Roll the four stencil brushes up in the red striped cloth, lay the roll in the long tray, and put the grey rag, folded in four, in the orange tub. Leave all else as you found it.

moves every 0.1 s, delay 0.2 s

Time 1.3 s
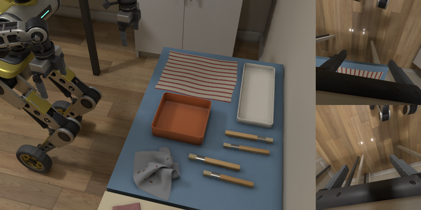C547 R415697463500600500532500595110e344643448 L474705542500600500533500595110e459661612

hold
R500497500 L500497500
R500491500e500491500 L500491500e500491500
R500482500e500482500 L500482500e500482500
R500476500e500477500 L500476500e500477500
R500474500e500477501 L500474500e499476499
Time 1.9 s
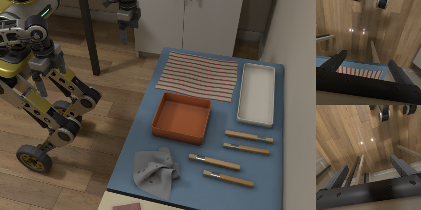C547 R415693463500600500532500595110e344640448 L474700542500600500533500595110e459657612

R500476500e500478501 L500477500e500478500
R500479500e500479500 L500479500e500479500
R500484500e500480499 L500484500e501481500
R500491500e500486498 L500490500e501487501
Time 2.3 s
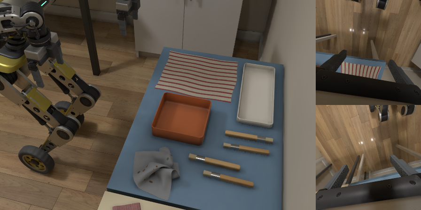C547 R415682463500600500532500595110e344630449 L474690542500600500533500595110e459647612

L500498500
hold
hold
hold
